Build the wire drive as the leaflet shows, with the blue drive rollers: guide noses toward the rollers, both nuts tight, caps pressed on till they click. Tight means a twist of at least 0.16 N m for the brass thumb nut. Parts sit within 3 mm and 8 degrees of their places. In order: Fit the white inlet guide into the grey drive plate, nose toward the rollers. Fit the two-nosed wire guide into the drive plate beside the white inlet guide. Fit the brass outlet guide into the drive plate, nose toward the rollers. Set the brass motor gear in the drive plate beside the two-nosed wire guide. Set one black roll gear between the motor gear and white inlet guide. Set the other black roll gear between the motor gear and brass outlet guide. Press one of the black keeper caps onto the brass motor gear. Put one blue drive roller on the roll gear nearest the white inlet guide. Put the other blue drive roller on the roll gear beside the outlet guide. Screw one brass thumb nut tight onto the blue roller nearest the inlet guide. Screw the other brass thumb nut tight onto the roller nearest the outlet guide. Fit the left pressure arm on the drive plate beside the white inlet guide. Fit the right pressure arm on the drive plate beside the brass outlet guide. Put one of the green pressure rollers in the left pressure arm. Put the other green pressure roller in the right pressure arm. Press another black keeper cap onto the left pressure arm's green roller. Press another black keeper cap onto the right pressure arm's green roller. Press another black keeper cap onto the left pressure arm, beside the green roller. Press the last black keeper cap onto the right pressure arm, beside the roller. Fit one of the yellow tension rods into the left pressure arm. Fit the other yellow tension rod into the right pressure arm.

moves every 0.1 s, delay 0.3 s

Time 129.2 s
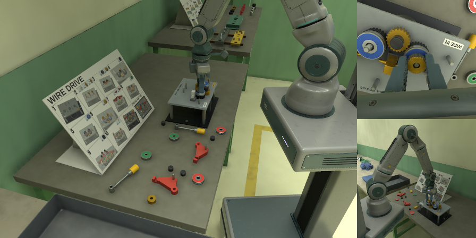C536 R520641496500600500501500400025e559507473

R500501500502555499500
R500501500502555499500
R500500500501555499500
R500500500501556499500
R500500500501556499500
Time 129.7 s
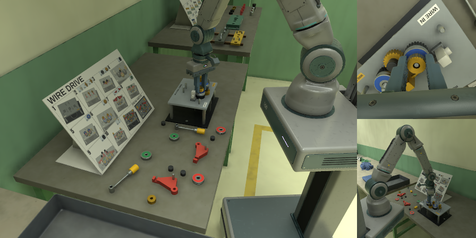C536 R520641496500600500414500450025e554508465

R500500500501555499500
R500500500501555499500
R501500500501555499500
R501500500501555500500
R501500500501555500500
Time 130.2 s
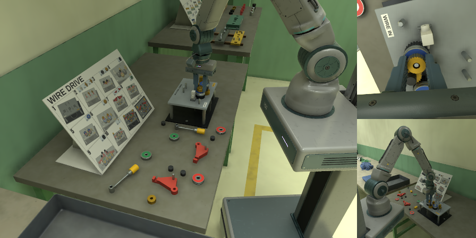C536 R520641496500600500419500559025e547511453

R501500500501555500500
R501500500502552500500
R501500500501532499500
R501500500501511499500
hold
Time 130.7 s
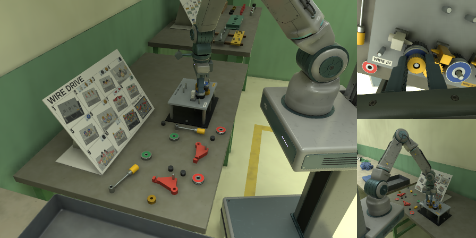C536 R520641496500600500500500600025e542514446

hold
R501500500500500500515
R501500500500500500504
hold
hold
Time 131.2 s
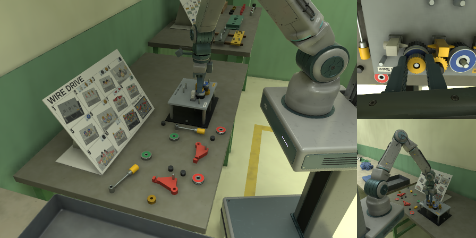C536 R520641496500600500519500598025e540516442

hold
R500500500
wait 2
R500492500500493500500
R500485500500484500500
R500488500500467500500
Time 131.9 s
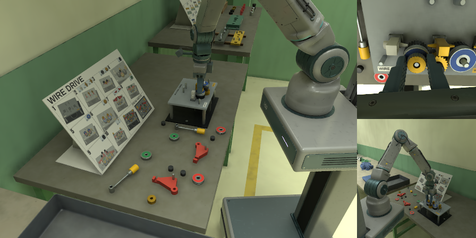C536 R520641496500600500519500598029e540516442

R500496500500451500500
R500500501500444500500
R500500501499443500500
R500499500499443499500
R500500500499443500500
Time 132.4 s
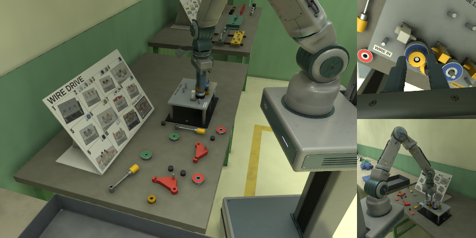C536 R520637496500600501462499592029e545511445

R500500499499443500500
R500500500500443500500
R500500500500443500500
R500500500499443500500
R500499500499443500500
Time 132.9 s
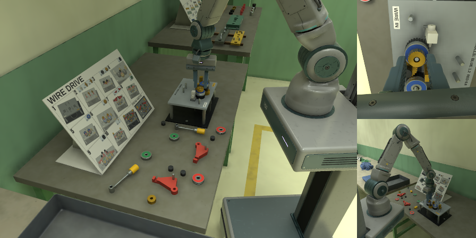C536 R520637496500600500400500509029e552507455

R500500500499443500500
R500500500499443500500
R500500500499443500500
R500500500500443500500
R500500500500443501500
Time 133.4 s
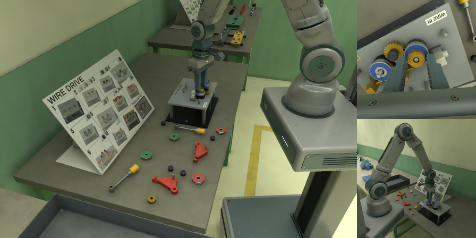C536 R520637496500600500446500416029e557506464

R500500500499443500500
R500500500499443500500
R500500500499443500500
R500500500500444500500
R500500500500444501500
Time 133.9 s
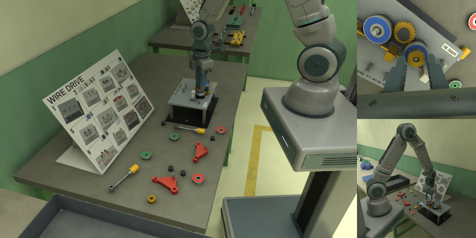C536 R520637496500600500558500419029e564506475

R500500500499443501500
R500499500499443500500
R500499500500443500500
R500500500500443500500
R500501500499443501500
